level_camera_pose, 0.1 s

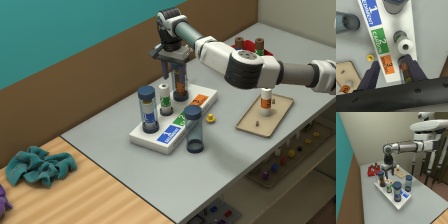R -53 908 1444, -1 100 1, -86 -1 52, 54. Base. Camera 1949, -5 59 81, 100 8 0
R487727611499600501414499552054 B500500500

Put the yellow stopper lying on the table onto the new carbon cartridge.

R494729610499600501424499565054
